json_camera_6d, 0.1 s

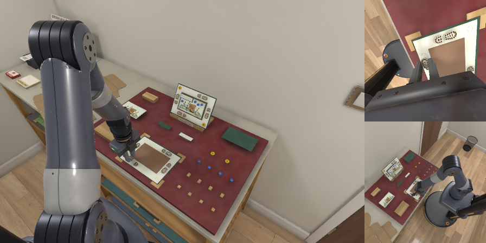R -216 147 877, 2 73 69, 61 -55 57, 18. Base. Camera 764, -1 -72 -69
{"arm": {"position": [-0.216, 0.147, 0.877], "rotation": [-0.794, -0.406, 0.451, 0.607, -0.554, 0.570], "gripper": 0.018}, "base": [0.000, 0.000, 0.000]}

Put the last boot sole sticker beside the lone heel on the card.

{"arm": {"position": [-0.218, 0.151, 0.883], "rotation": [-0.805, -0.405, 0.434, 0.593, -0.561, 0.577], "gripper": 0.013}, "base": [0.000, 0.000, 0.000]}
